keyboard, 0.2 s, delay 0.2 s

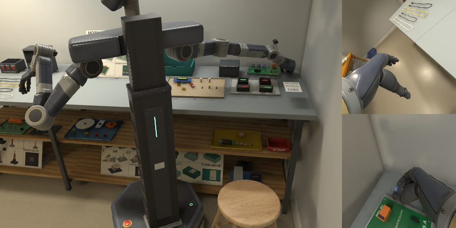R 660 730 1733, 13 80 58, 98 0 -21, 13, tips 16 27 125, 15 67 126, 6 43 74, -10 40 67, -22 39 60. L -693 603 1343, 0 100 0, 96 1 -28, 96, tips 15 12 123, 21 -106 124, 4 -106 125, -13 -107 122, -28 -104 102. Base. Camera 1545, -3 50 87, 100 6 0

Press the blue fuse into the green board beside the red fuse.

R> f1 x13 thumb 1 4 0 index 1 -4 0
